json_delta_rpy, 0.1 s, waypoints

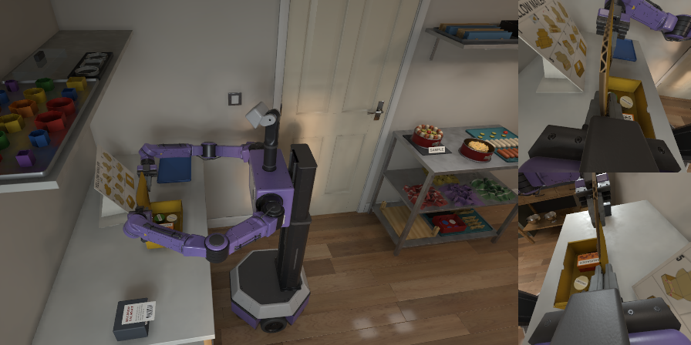R 646 -58 963, -3 88 -47, 100 5 3, 5. L 636 104 968, 5 -89 -44, -100 -4 -3, 13. Base. Camera 287 1229 2019, -12 -79 -60, -99 12 4

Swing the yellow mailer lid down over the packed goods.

{"right": {"position": {"x": -33.0, "y": 8.0, "z": -7.4}, "rotation": {"roll": 1.1, "pitch": -16.2, "yaw": -0.2}, "grip": 0.00}, "left": {"position": {"x": -32.2, "y": -11.3, "z": -9.4}, "rotation": {"roll": 2.1, "pitch": -15.8, "yaw": 0.2}, "grip": 0.00}, "base": {"forward": 0.1, "left": 0.0, "turn_left": 0.0}}
